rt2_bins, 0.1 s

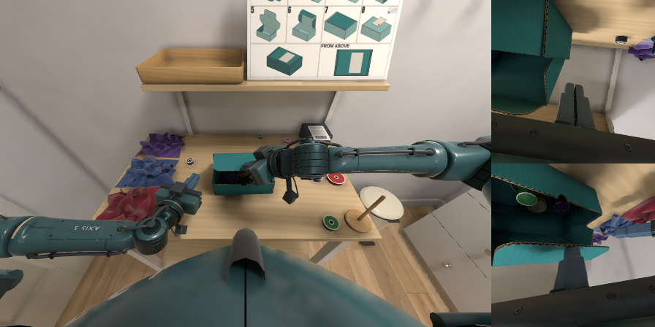R 439 -5 176, 53 56 -64, -74 67 -2, 0. L 444 163 118, 95 -19 -23, 21 97 10, 1. Base. Head 0 46. Camera 110 0 528, 70 0 -72, 0 -100 0

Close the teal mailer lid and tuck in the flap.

0 128 128 128 128 128 128 249 138 129 128 132 134 116 255 128 128 128 128 128
